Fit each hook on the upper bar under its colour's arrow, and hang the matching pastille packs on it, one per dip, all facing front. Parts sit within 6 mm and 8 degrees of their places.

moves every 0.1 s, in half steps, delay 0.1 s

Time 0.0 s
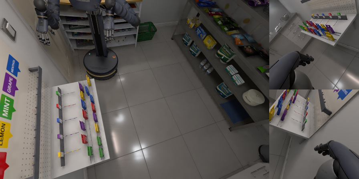C562 R353678451500600500492500400096t515488623i521606624m504606625r487607622l472604602e332693517 L462671465500600500507500600096t515512623i521394624m504394625r487393622l472396602e519672522

hold
B502500503
B506500510
B512500521
B519501531
R504502496 L503502497 B525501541
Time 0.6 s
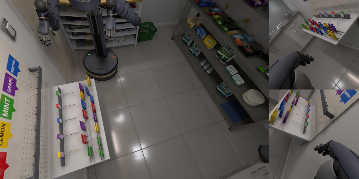C562 R362677442501600500500500400096t515488623i521606624m504606625r487607622l472604602e335693509 L470671464500600500500500600096t515512623i521394624m504394625r487393622l472396602e522672524

B531501549
B536502557
R501500499 L503500500 B540502565
B543503571
B546503575
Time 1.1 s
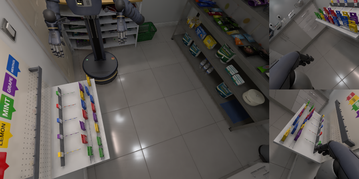C562 R396678415501600500523500403096t515488623i521606624m504606625r487607622l472604602e352693476 L496671461500600500477500597096t515512623i521394624m504394625r487393622l472396602e532672532

B549504579
R503500500 B550504580
B550504581
B550504579
B549504578
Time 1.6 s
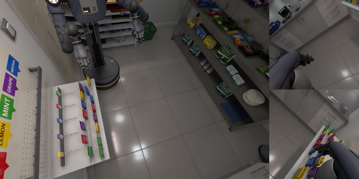C562 R442678394500600500548500412096t515488623i521606624m504606625r487607622l472604602e387693438 L525671466500600500452500588096t515512623i521394624m504394625r487393622l472396602e541672545

B547504575
B544503570
B540503564
B536503558
R496498501 B532502551
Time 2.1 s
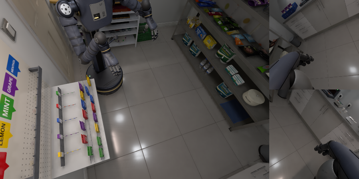C562 R489678387500600501569500428096t515488623i521606624m504606625r487607622l472604602e425693416 L552671478500600500431500572096t515512623i521394624m504394625r487393622l472396602e546672559

B526502540
L499500499 B520501532
L496498499 B514501523
B508501513
R494498500 L496498499 B504501505
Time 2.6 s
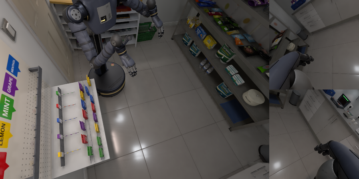C562 R509678388500600500576500435096t515488623i521606624m504606625r487607622l472604602e442693409 L562671484500600500424500564096t515512623i521394624m504394625r487393622l472396602e548672564

B505501501
B510501499
B517501497
B523501493
B530500489
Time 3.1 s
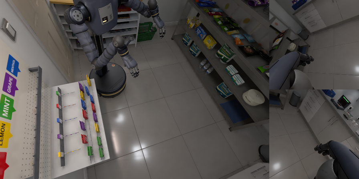C562 R515677383500600500576500435096t515488623i521606624m504606625r487607622l472604602e447693405 L568671479500600500423500564096t515512623i521394624m504394625r487393622l472396602e553672560

B535500486
B541500485
B546500484
B551499482
B555499481
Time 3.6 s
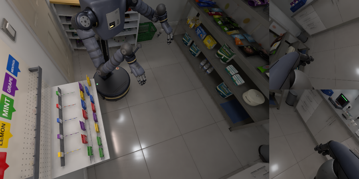C562 R528677364500600500574500432096t515488623i521606624m504606625r487607622l472604602e461693390 L585671458500600500426500567096t515512623i521394624m504394625r487393622l472396602e572672541

B559498481
B562498481
B566498482
B569498483
B571498482
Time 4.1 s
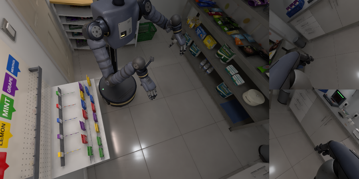C562 R545677336500600500569500428096t515488623i521606624m504606625r487607622l472604602e480693366 L608671426500600500431500572096t515512623i521394624m504394625r487393622l472396602e600672510

B573498482
B574498483
B575498483
L500500500 B575498484
B575498484
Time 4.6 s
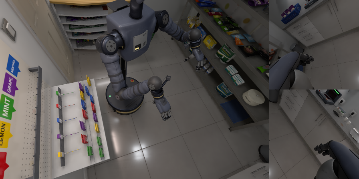C562 R564677302500600500564500423096t515488623i521606624m504606625r487607622l472604602e500693337 L632671388500600500436500576096t515512623i521394624m504394625r487393622l472396602e630672473

B574498485
B572498485
B570498486
B568498487
B565499488
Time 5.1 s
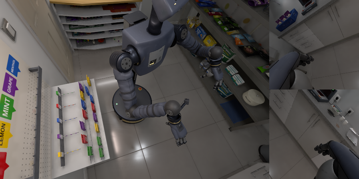C562 R578678273500600500560500420096t515488623i521606624m504606625r487607622l472604602e518693308 L651671355500600500440500580096t515512623i521394624m504394625r487393622l472396602e656672435

B562499488
B558499488
B554499488
B549499490
B544499490
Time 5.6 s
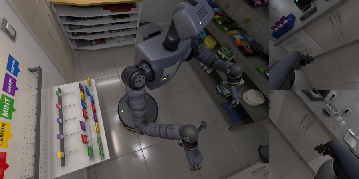C562 R590678244500600500556500417096t515488623i521606624m504606625r487607622l472604602e532693285 L668671322500600500444500583096t515512623i521394624m504394625r487393622l472396602e675672405

B539499492
B534499494
B528499495
B522499497
B516499498
